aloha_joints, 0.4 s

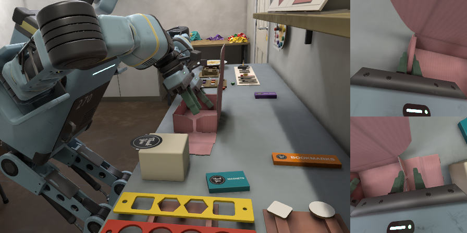R joints 150 34 -105 122 -102 77 -89, 516 -121 92, 47 -1 -88, -4 -100 -1, 25. L joints 134 34 -104 126 50 -81 97, 537 112 28, 65 -1 -76, -2 -100 -1, 9. Torso joints 276. Base. Camera 621 -842 349, -21 91 -36, 98 20 -7
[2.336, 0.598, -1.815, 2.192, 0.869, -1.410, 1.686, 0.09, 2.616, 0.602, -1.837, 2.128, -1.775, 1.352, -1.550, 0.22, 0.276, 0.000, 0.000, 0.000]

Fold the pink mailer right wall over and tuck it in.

[2.380, 0.793, -1.859, 2.257, 0.862, -1.335, 1.602, 0.06, 2.564, 0.702, -1.776, 2.091, -1.677, 1.221, -1.669, 0.13, 0.271, 0.000, 0.000, 0.000]
